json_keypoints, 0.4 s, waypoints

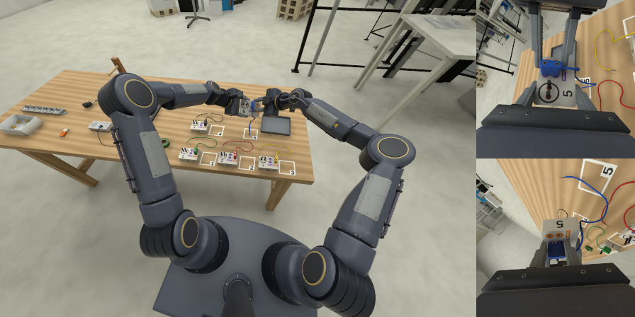R 670 87 1031, 36 76 -54, -79 -6 -62, 34. L 670 135 1006, 55 -54 -64, -79 -7 -61, 70. Camera 43 18 1523, 53 13 -84, 24 -97 0
{"right": {"points": [626.7, -3.9, 1095.5, 691.3, 89.0, 1047.2, 649.1, 85.5, 1014.1]}, "left": {"points": [604.5, 199.8, 1082.3, 634.8, 131.4, 978.3, 705.4, 137.8, 1033.5]}}

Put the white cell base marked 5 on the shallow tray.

{"right": {"points": [634.4, -0.5, 1083.8, 696.3, 90.8, 1031.7, 662.0, 88.2, 1004.6]}, "left": {"points": [601.8, 197.4, 1085.9, 635.3, 127.2, 986.1, 697.8, 132.4, 1035.5]}}
